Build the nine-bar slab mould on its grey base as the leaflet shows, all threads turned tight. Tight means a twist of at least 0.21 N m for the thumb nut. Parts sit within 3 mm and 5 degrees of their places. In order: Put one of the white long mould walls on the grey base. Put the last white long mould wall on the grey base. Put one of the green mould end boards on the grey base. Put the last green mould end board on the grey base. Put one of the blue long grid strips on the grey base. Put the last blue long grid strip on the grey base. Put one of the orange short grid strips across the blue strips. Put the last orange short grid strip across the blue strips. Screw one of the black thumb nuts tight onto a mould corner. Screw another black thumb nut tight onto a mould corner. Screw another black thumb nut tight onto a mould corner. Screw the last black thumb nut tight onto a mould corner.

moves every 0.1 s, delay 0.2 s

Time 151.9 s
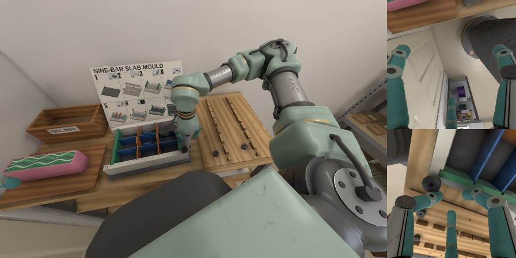C551 R495613332500600500493500600040t500475645i525515647m474515646e561542354 L399561264500600500588500547142t500582647i571459647m429459647e363523207 E472550

R471499493t500495502
R473499508
R481499520
R496499526t500503499
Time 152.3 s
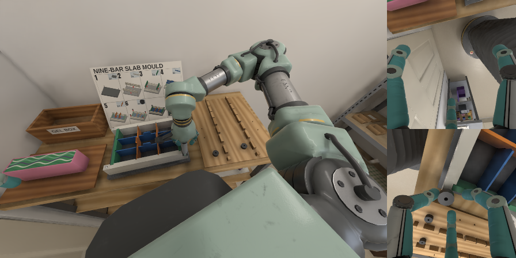C551 R491614326501600500493500600045t500467648i525515647m474515646e553542355 L399561264500600500588500547142t500582647i571459647m429459647e363523208 E472550

R512499527
R525499518t500503499
R533499504t500504499
R531500487
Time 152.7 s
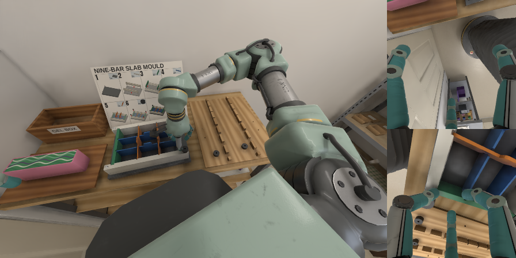C551 R487614333500600500493500600045t500468647i525515647m474515646e553542355 L399561264500600500588500547142t500582647i571459647m429459647e364523208 E472550

R521500474t500498500
R505500470
R490499472t500495501
R483499477
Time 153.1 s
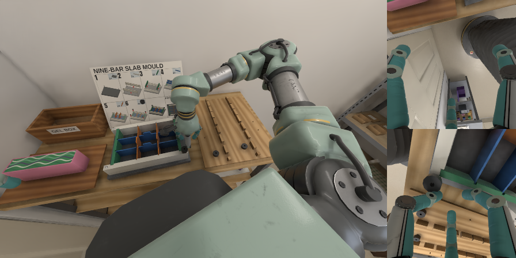C551 R495614333500600500493500600041t500474646i525515647m474515646e561542354 L399561264500600500588500547142t500582647i571459647m429459647e364523207 E472550

R486497482t500496501
R493497486500488500500
R499498491500467500500t500500501
R502498496500446500500t500501500
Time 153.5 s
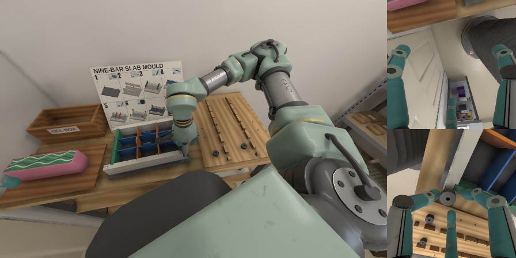C551 R492614324500600500493500600044t500469647i525515647m474515646e554542355 L399561264500600500588500547142t500582647i571459647m429459647e364523208 E472550

R502499498500435500500t500502500
R502499499500431500500
R501499499500429500500
R501499500500441500500
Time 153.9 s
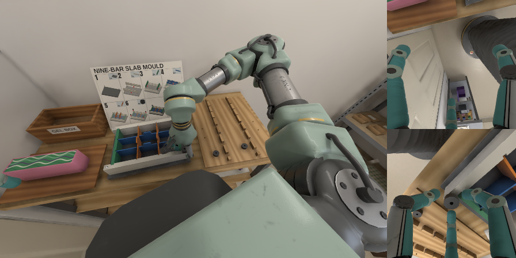C551 R492613322500600500448500585044t500470647i525515647m474515646e551539355 L399561264500600500588500547142t500582647i571459647m429459647e364523208 E472550

R501499500500462500500
hold
hold
hold
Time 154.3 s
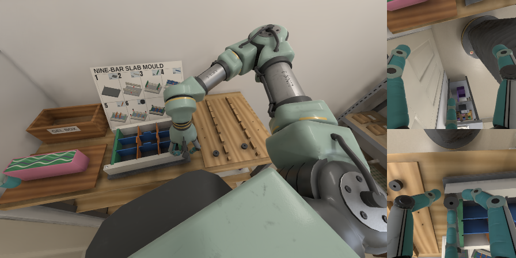C551 R492613322500600500406500534043t500470647i525515647m474515646e551534354 L399561264500600500588500547142t500582647i571459647m429459647e364523208 E472550

hold
R501499499500501500500t500505500i497498500m503498500
R501499499500502500500t500513500i490494500m510494500
R501499499500503500500t500513500i490494500
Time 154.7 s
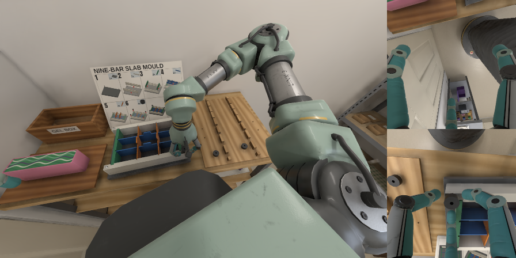C551 R492613322500600500404500529043t500471647i525514647m474515646e551533354 L399561264500600500588500547142t500582647i571459647m429459647e364524208 E472550

R501499499500504500500t500506500i491495500m510494500
R501499500500507501500t500500499m504497500
R501499500500511501500t500507497i495497497m505497497
R501499500500519500500t500515493i486492491m513493492
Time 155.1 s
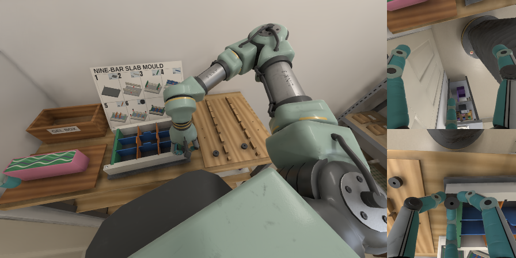C551 R492613322500600500405500532024t500480648i517510648m483510647e550533354 L399561264500600500588500547142t500582647i571459647m429459647e364524208 E472550

R501499499500529500500t500521490i478489486m519489487
R501499499500544500500t500519491
R500498499500557500500t500519491i478489487m519488488
R500498500500566500500t500520490i476487485m521487487
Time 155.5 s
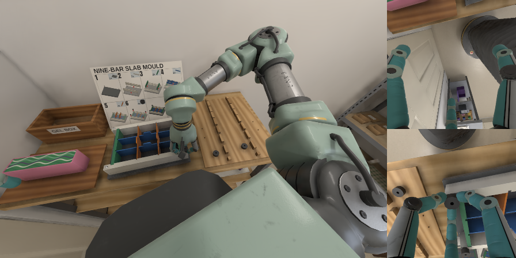C551 R492613322500600500415500553021t500482647i517509646m484510646e551535354 L399561264500600500588500547142t500582647i571459647m429459647e364523208 E472550

R500498500500570500500
R500498500501571501500
R501498500501571501500e504521502
R501498500501572500500
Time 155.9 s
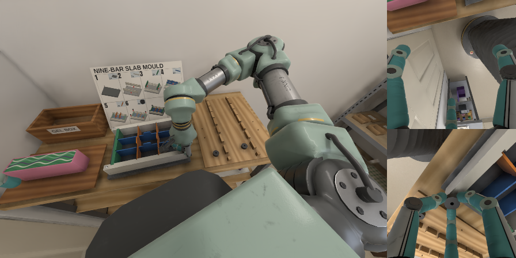C551 R492614322501600500472501596021t500482647i516509646m484509646e552540355 L399561264500600500588500547142t500582647i571459647m429459647e364524208 E472550

R501498500500572500500
R501498500500572500500
R501498500500572500500
R501498501501572500500
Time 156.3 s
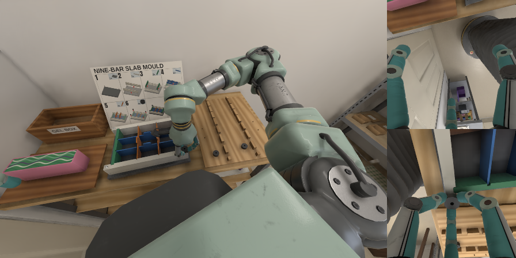C551 R492614322500600500550500587021t500482647i516509646m484509646e553547355 L399561264500600500588500547142t500582647i571459647m429459647e364523208 E472550

R502498500501572500500
R502498500501572500500
R502498500500571500500i474492485m519482486
R502498500500572500500e501524499
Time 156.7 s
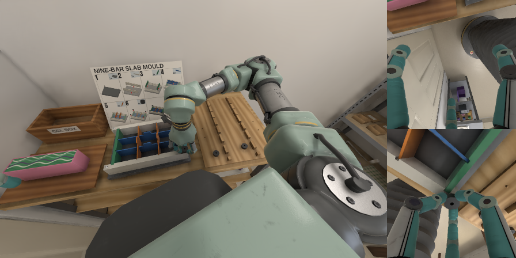C551 R492614322500600500597500524020t500483646i518505646m487513646e553553356 L399561264500600500588500547142t500582647i571459647m429459647e364523208 E472550

R502498500500572500500i472496485m516479487
R502498500500572500500i471498485m515477486
R503498499500570500500i471500485m513475486
R503497499500557500500t501519490i470501485m512473486
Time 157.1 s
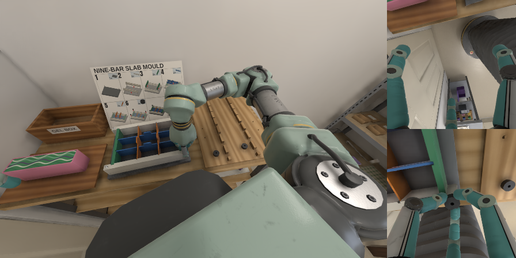C551 R492613322500600500585500447020t500483646i519502646m489515645e553561355 L399561264500600500588500547142t500582647i571459647m429459647e364523208 E472550

R502499499500489500500t501519490i470503485m511471486
Rt501519490i469505486m510469486
Rt501519490i469507486m510468485
hold
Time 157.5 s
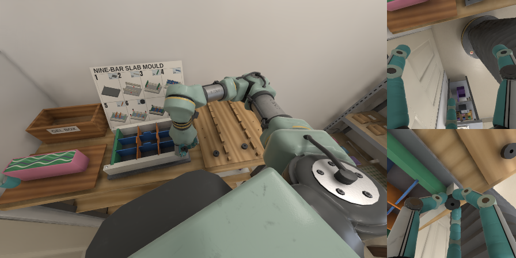C551 R492614322500600500559500419020t500483646i518501645m489516645e553566354 L399561264500600500588500547142t500582647i571459647m429459647e364523207 E472550

hold
R500498498t501514493i479498490m514481489
Rt500504498i494500498m504494498
R500497498t500499500i501500500m500501500
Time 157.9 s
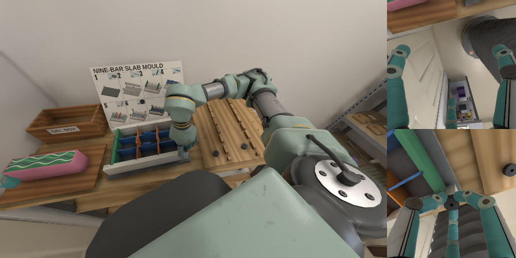C551 R492613322500600500573500432020t500483646i516504645m485514646e553563355 L399561264500600500588500547142t500582647i571459647m429459647e364523207 E472550

R500495498t500498500i502501500m498501500
R500489498t500497500i502502500m497501500
R501482499t500495500i502504500m495501500
R501476499t500492500i506508500m492501500
R501475499i505508500m494499500
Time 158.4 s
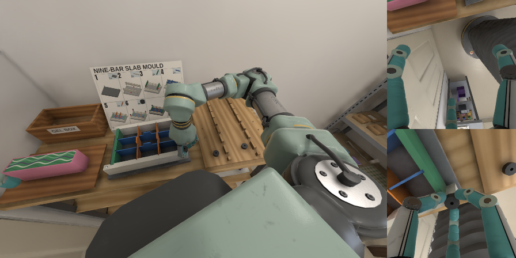C551 R491612322500600500573500432026t500480647i520504646m484515646e553562355 L399561264500600500588500547142t500582647i571459647m429459647e364523207 E472550

R501481499
Ri501503501
hold
Rm499499500
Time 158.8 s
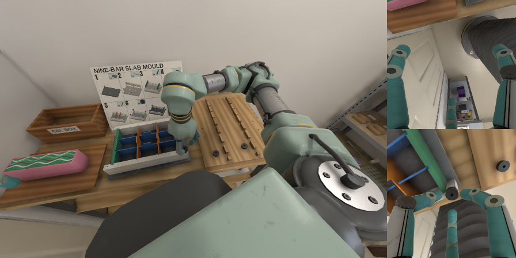C551 R491605322500600500573500432039t500473647i525512646m477515646e552557355 L399561264500600500588500547142t500582647i571459647m429459647e364523208 E472550

hold
hold
B499501503
B495504513
B489509528
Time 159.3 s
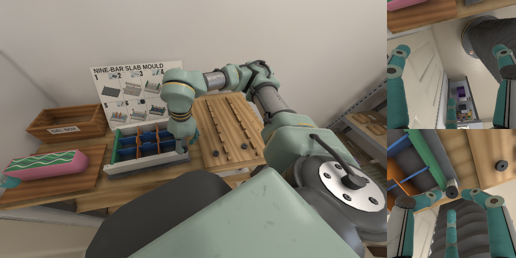C551 R491604322500600500573500432040t500472647i525513647m476514646e552557355 L399561264500600500588500547142t500582647i571459647m429459647e364523208 E472550

B483514543
B477518555
B473520564
B471522571
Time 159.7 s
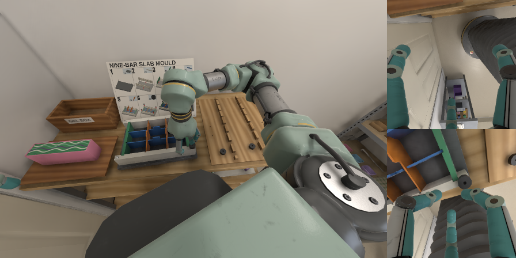C551 R491605321500600499573500432040t500472647i525513647m476514646e555557354 L399561263500600499588500547142t500582647i571459647m429459647e363523210 E472550

B470522574
B470522574
B471521570
B474520564
